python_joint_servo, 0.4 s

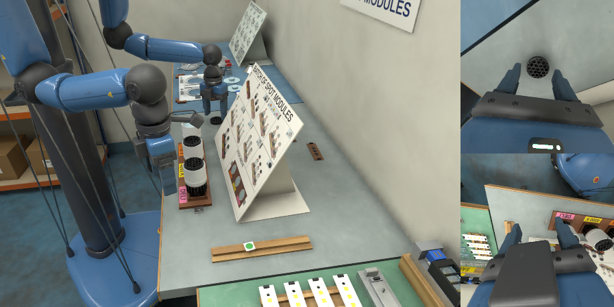R joints 6 1 103 0 -105 127, 440 -250 157, 0 0 -100, -74 67 0, 71. L joints 18 -14 97 0 -83 -118, 327 296 37, 0 0 -100, 99 -17 0, 64. Torso joints 835. Base. Camera 798 -732 605, -31 77 -56, 93 35 -4
right.servo_j([0.096, 0.023, 1.799, 0.001, -1.827, 2.210])
right.gripper.move(0.071)
left.servo_j([0.317, -0.242, 1.685, 0.000, -1.441, -2.059])
left.gripper.move(0.064)
torso.move(0.835)
base.move(0.000, 0.000, 0.000)

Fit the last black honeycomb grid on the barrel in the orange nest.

left.servo_j([0.315, -0.225, 1.614, 0.000, -1.387, -2.057])
